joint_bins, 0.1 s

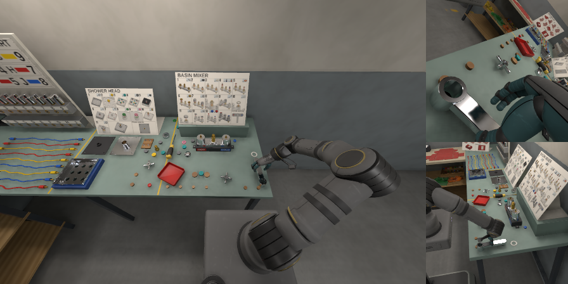R joints 64 47 42 105 3 57 -122, 393 -94 851, 0 0 -100, -5 100 0, 41, tips 13 12 104, 20 66 105, 5 66 105. Torso joints 558. Base. Head 0 50. Camera 17 158 1526, 64 0 -77, 0 -100 0

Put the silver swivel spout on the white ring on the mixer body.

127 130 127 127 127 126 128 132 128 128 128 128 128 128 128 128 128 128 128 128 128 128 128
